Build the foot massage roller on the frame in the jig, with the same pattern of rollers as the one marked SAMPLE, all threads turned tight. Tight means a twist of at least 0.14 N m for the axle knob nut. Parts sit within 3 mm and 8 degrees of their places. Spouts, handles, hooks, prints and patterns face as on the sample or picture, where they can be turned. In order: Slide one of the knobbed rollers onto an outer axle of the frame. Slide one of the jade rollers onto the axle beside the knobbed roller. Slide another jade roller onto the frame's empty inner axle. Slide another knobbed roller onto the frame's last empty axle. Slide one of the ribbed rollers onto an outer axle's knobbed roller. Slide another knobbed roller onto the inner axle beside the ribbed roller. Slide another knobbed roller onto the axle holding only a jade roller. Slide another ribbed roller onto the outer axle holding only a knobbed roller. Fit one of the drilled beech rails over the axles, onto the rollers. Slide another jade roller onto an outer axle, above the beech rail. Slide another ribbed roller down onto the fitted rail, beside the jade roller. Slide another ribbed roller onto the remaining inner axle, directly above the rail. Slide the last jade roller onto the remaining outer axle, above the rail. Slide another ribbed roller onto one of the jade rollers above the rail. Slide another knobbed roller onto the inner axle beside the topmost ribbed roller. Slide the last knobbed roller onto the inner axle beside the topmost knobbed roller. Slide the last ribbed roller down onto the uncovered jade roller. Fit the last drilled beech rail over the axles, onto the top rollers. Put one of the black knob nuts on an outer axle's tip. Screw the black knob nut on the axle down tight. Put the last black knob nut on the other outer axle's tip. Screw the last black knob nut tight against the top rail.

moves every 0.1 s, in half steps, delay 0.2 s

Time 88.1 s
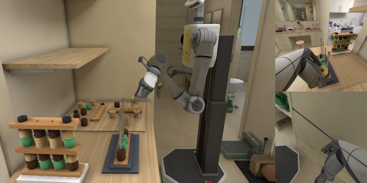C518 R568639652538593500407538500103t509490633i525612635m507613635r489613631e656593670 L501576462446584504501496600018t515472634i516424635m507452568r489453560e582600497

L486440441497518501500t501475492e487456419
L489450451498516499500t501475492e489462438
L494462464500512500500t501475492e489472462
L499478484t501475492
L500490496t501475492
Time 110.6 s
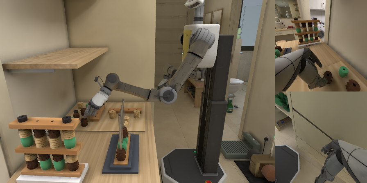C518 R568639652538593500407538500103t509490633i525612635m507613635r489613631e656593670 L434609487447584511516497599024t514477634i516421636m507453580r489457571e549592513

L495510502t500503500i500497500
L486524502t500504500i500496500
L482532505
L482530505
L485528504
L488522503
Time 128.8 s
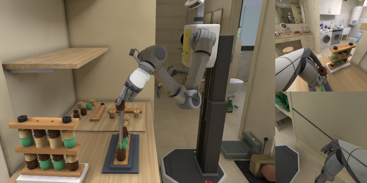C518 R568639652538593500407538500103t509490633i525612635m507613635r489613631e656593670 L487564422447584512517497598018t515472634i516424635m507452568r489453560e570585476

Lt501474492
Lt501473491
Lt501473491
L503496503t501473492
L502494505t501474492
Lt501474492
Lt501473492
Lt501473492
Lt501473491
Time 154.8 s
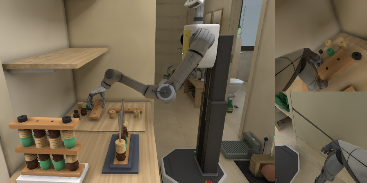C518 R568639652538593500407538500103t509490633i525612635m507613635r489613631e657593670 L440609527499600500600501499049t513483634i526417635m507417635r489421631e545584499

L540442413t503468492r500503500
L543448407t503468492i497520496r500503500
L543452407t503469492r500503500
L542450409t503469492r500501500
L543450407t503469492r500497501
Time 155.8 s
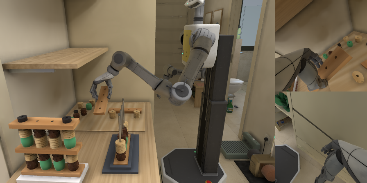C518 R568639652538593500407538500103t509490633i525612635m507613635r489613631e656593670 L459582483500600500600500499048t513481634i525416635m507418635r489423632e560574470

L544450410t503469492r500503500
L543450412t503469492
L541450411498500499500t503469492r500499500
L541450411t503469492r500496501
L543450412t503469492
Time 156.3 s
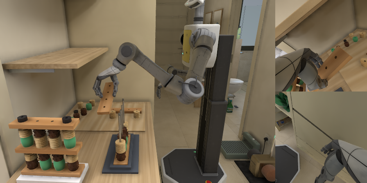C518 R568639652538593500407538500103t509490633i525612635m507613635r489613631e656593670 L469570460499600501600501498048t513481634i525416635m507418635r489427631e569566457

L543450412t503469492r500501500
L540454413t503469492
L533468423t503469492
L520492443t503469492r500499500
L509506467t503469492r500498500
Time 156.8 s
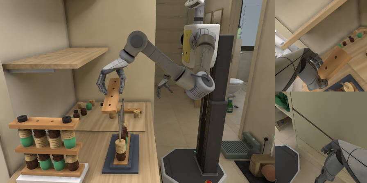C518 R568639652538593500407538500103t509490633i525612635m507613635r489613631e656593670 L479558436500600500600500498048t513481634i525416635m507418635r489425631e575556449

L504504486t503469492
Lt503469492r500501500
Lt503469492r500503499
Lt503469492
L503498503t503469492r499500500
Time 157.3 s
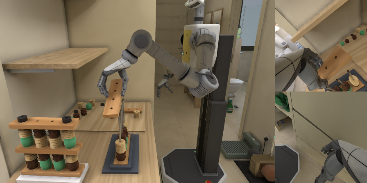C518 R567639652538593500407538500103t509490633i525612635m507613635r489613631e656593670 L481559430500600500600500498048t513481634i525416635m507418635r489424631e576555448

Lt503469492r500499501
Lt503469492
Lt503469492r500499500
Lt503469492r500498500
Lt503469492r500499500
L502494505t503469492r500502500
Lt503469492
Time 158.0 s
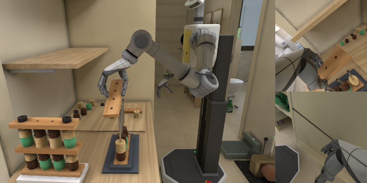C518 R568639652538593500407538500103t509490633i525612635m507613635r489613631e656593670 L481559430500600500600500498048t513481634i525416635m507418635r489424631e576555448

Lt503469492r500501500
Lt503469492r500497500
Lt503469492
Lt503469492r500499500
L505496504495500502500t503469492r500504499
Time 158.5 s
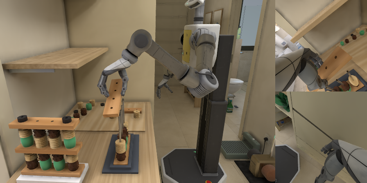C518 R568639652538593500407538500103t509490633i525612635m507613635r489613631e656593670 L481559430500600500600500498048t513481634i525416635m507418635r489423631e576555448

L504496506488500503500t503469492
L505498509480498504500t503469492r500502500e509514504
L503498508475498506500t503469492r500498501
L503498508472498507500t503469492r500496501
L505498509470498508500t503469492
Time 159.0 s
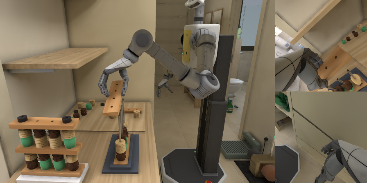C518 R568639652538593500407538500103t509490633i525612635m507613635r489613631e656593670 L481559430497599488600503498048t513481634i525416635m507418635r489426631e578558449

L505498509474498508500t503469492r500499500
L504498506478498505500t504469492r500503499
L502498505485498504500t504469492
L502498505490498502500t504469492
Lt504469492r500499501
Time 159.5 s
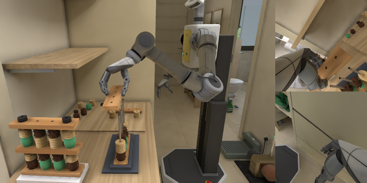C518 R568639652538593500407538500103t509490633i525612635m507613635r489613631e656593670 L481559431492594467600508499048t513481634i525416635m507418635r489426630e582561449

L504496502497500501500t504469492
Lt504469492
Lt504469492r500498500
Lt504469492
Lt504469492r500499500
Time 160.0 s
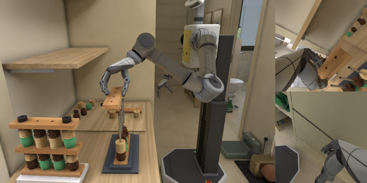C518 R568639652538593500407538500103t509490633i525612635m507613635r489613631e656593670 L481559431492593465600509500048t513481634i525416635m507418635r489424631e583561450

Lt504469492r500503499
Lt504469492
L505498503t504469492
L517506501t504469492r500499500
L530516501t504469492
L535524501t504469492
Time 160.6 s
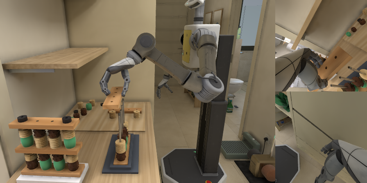C518 R567639652538593500407538500103t509490633i525612635m507613635r489613631e656593670 L482560431492593465600509500048t513481634i525416635m507418635r489426630e584562450

L530524501t504469492r500501500
L516516503t504469492r500502500
L505504503t504469492
Lt504469492r500498501
Lt504469492r500496501
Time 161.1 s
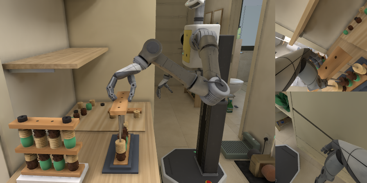C518 R568639652538593500407538500103t509490633i525612635m507613635r489613631e656593670 L488565430491593465600509499048t513481634i525416635m507418635r489426630e590565451

Lt504469492
L504498502t504469492r500501500
L503504503t504469492r500503499
L503508503t504469492
L501508503t504469492r500499500
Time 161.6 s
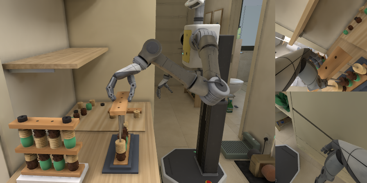C518 R568639652538593500407538500103t509490633i525612635m507613635r489613631e656593670 L488566430492593465600509500048t513481634i525416635m507418635r489425631e590566451

L502508501t504469492
L504508502t504469492r500499500
L503508503t504469492r500501500
L503508503t504469492r500502500
L503510503t504469492
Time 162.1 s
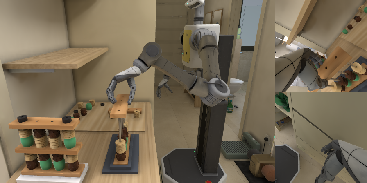C518 R568639652538593500407538500103t509490633i525612635m507613635r489613631e656593670 L488569430492593465600509500048t513481634i525416635m507418635r489425631e591567452

L503510503t504469492r500498500
L503508503t504469492
L504508502t504469492
L504508502t504469492r500503500
L501508503t504469493
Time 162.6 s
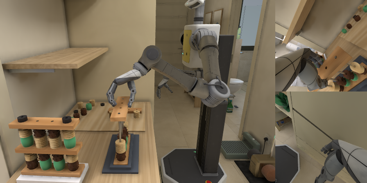C518 R568639652538593500407538500103t509490633i525612635m507613635r489613631e656593670 L488572430492593465600509499048t513481634i525416635m507418635r489423631e592569453

L501504503t504469493i497521496r500502500
Lt504469492r500497500
Lt504469492
Lt504469492
Lt504469492r500503500
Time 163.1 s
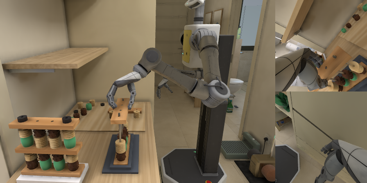C518 R568639652538593500407538500103t509490633i525612635m507613635r489613631e656593670 L488574430492593465600509500048t513481634i525415636m506418635r489424631e593569453

L503512503499498497500t504469492
L501534503500498496500t504469492r500502500
L501552503499500493500t504469492r500497500
L502558501499500493500t504469492
L502554501t504469492
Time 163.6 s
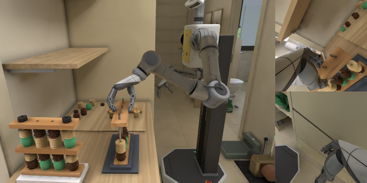C518 R568639652538593500407538500103t509490633i525612635m507613635r489613631e656593670 L487580430495593465600506500048t513481634i524415636m507418635r489425631e593571455

L503544503t504470492r500503500
L503528503t503470492
Lt503470492r500502500
Lt503470492r500497500
Lt503470492
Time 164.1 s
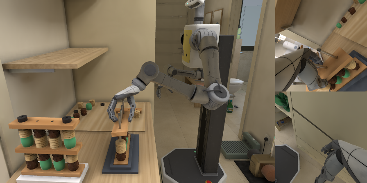C518 R568639652538593500407538500103t509490633i525612635m507613635r489613631e656593670 L488589430496593464600505500047t513480634i523416636m507418636r489426631e594574457

Lt503470492
L502508501501500498500t503470492r500503500
L502514501t503470492
L502518501t503470492m500510497
L501516503t503470492r500497500
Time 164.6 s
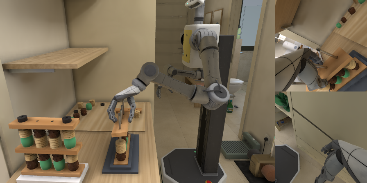C518 R568639652538593500407538500103t509490633i525612635m507613635r489613631e656593670 L488590430496593464600504500047t514480634i523416636m507418636r489426631e595575457

L501514503t503470492
L501516503t502470492
L502520501t502470493i500521496r500503500
L502518501t502470492
L501514503t502470492
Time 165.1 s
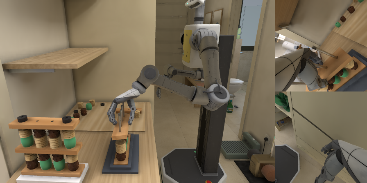C518 R568639652538593500407538500103t509490633i525612635m507613635r489613631e656593670 L488593430496593464600504500047t513480634i524416636m507418636r489424631e595576458

L503514503t502470492r500497500
L501516503t502470492
L500498500500500500500t502470493
L502498501501500498500t502470493r500503500
L501494503t502470492m499510497
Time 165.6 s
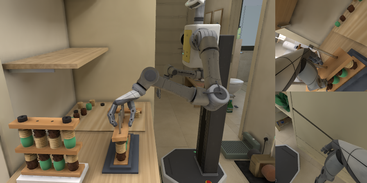C518 R568639652538593500407538500103t509490633i525612635m507613635r489613631e656593670 L488594430496593464600505500047t514480634i524416636m507418636r489423631e595577459

Lt502469491i499522495m499509499r500504499
Lt502469491i499523495r500503499
Lt502470491r500503500
L501496503500500500500t502471491i499523495
Lt502471492r500502500
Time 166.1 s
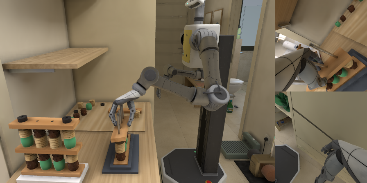C518 R568639652538593500407538500103t509490633i525612635m507613635r489613631e656593670 L488594430496593464600505501035t514476634i525418636m506432633r489429630e595576459

L501498503t501471492i498524494r500503500
Lt501472492
L501496503500500500500t501472491r500501500
Lt501471491i498525494r500498500
Lt501471491
Lt501472492r500499500
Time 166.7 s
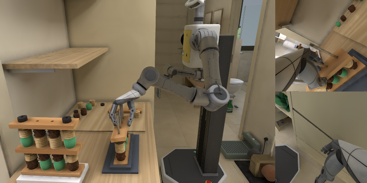C518 R568639652538593500407538500103t509490633i525612635m507613635r489613631e656593670 L488594430495593464600505501034t514476634i525418636m506432633r489431631e596577459

Lt501472492r500502500
Lt501472491
Lt501472491r500501500
Lt501472491i498524494r500498500
Lt501471491i498525494
Lt500481496i499516497r500499500
Lt500496499i500504499r500501500
Lt500501500i500499500
Lm500499500
Lt500500499i500498500m500498500r500499500
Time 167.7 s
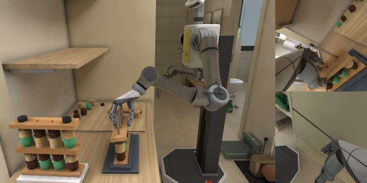C518 R568639652538593500407538500103t509490633i525612635m507613635r489613631e656593670 L488593430495593464600505501036t514478634i525418636m506432633r489430631e596577459

Lt500499500i500498500m500498500r500498500
Lt500501500i500495500m500496500r500496500
Lt499504500i500494500m500488502r500490500
Lt499507500i500492500m500484502r500484501
Lt499509500i500493500m500485502r500486501
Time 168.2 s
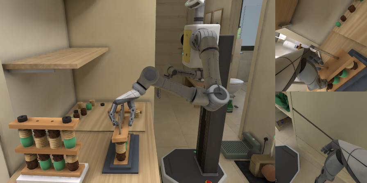C518 R568639652538593500407538500103t509490633i525612635m507613635r489613631e656593670 L487593430496593464600505501047t513482634i525412636m506426634r489425631e595576459

L504498502t499505500i500497500r500490500
Lt500501500
Li500502500
Lt500499500i500503500m500499500
L501490503
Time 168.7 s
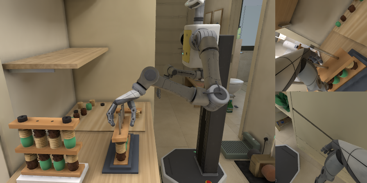C518 R568639652538593500407538500103t509490633i525612635m507613635r489613631e656593670 L488594430495593464600505501063t512489634i525408636m506411635r489409631e596576459

L501468503501502498500
L501442503
L501420503499502497500
L503410503
L504404502
L502408501
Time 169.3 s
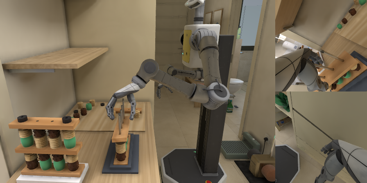C518 R568639652538593500407538500103t509490633i525612635m507613635r489613631e656593670 L487582430496593464600504500063t512489634i525409636m506410635r489409631e592569453

L502424501
L502446501
L503472503
hold
hold
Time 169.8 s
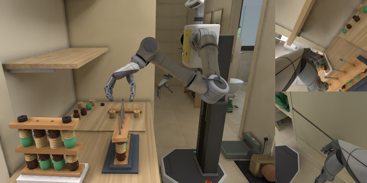C518 R568639652538593500407538500103t509490633i525612635m507613635r489613631e656593670 L487563430497593464600504500063t512489634i525409636m506410635r489409631e588561449

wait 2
Lt499503500i498496500m500508497r500503500
Lt498510501i495488501m499528484r499523492
Lt497517500i494486500m500538464r499540474
Lt497517499i493486498m501528457r501540450
Li496490498m502513465r504521452
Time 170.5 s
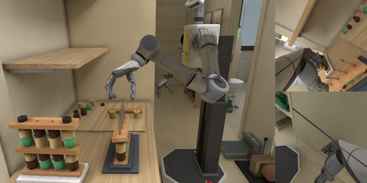C518 R568639652538593500407538500103t509490633i525612635m507613635r489613631e656593670 L487563430497593464600504500064t510500635i520397637m505440616r486436620e588561449

Lm501504483
Lm500501493
Lr500500497
L503498497504496502500t501496501i500503501
L507504481512484508500t501493501i499506501
